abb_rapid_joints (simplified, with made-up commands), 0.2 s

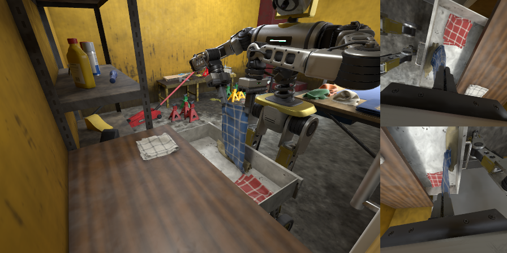R joints 52 45 -61 128 76 -74 -23, 340 -47 1001, 5 53 -84, -99 -8 -11, 3. L joints 81 31 -87 126 77 -96 9, 329 79 999, 10 4 -99, 99 8 10, 3. Torso joints 480. Base. Camera 854 517 1269, -45 -76 -46, -85 52 -2
T_ROB_R: MoveAbsJ [52.3,45.0,-60.7,128.1,75.8,-74.1,-22.6], v10, fine, tool0;
T_ROB_R: g_MoveTo 2.6;
T_ROB_L: MoveAbsJ [80.8,30.9,-86.7,126.2,77.2,-96.4,9.1], v10, fine, tool0;
T_ROB_L: g_MoveTo 2.7;
Set_torso [479.8];
Set_base [0.0,0.0,0.0];

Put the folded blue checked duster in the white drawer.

T_ROB_R: MoveAbsJ [52.6,44.4,-60.7,126.2,76.0,-73.9,-23.9], v60, fine, tool0;
T_ROB_R: g_MoveTo 0.0;
T_ROB_L: MoveAbsJ [80.9,31.0,-86.8,124.5,76.5,-95.9,6.9], v60, fine, tool0;
T_ROB_L: g_MoveTo 0.0;
